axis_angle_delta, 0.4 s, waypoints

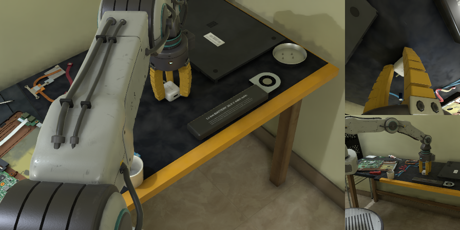R 639 17 12, 0 0 -100, -96 -28 0, 43. Camera -100 -145 723, 67 15 -73, 15 -99 -7

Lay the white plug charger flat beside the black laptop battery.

position: -0.6 -0.1 1.5; rotation: -0.54 0.81 -0.23 0.1; gripper: 3.3
